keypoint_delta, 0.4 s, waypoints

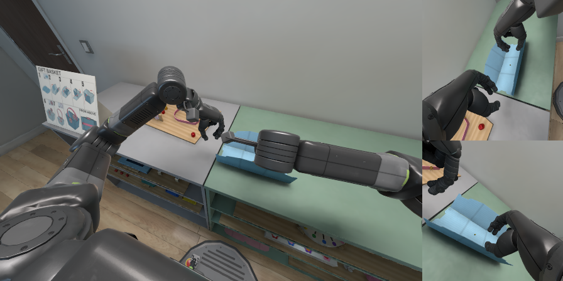R 158 384 297, 7 99 14, 38 -16 91, 23, tips 15 28 124, 24 66 125, 7 65 125, -10 40 65, -21 39 60. L -7 358 360, -5 100 -2, -92 -5 -39, 22, tips 15 -28 124, 23 -66 126, 6 -65 125, -10 -40 66, -21 -39 60. Base. Head 22 44. Camera 509, -1 73 69, 100 2 0

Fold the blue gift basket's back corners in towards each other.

R511482612507496457510507467t500499500i499500500m500500500r500500500l500500500 L514506483527505505511497515t500500500i500501499m500500500r500500500l500500500
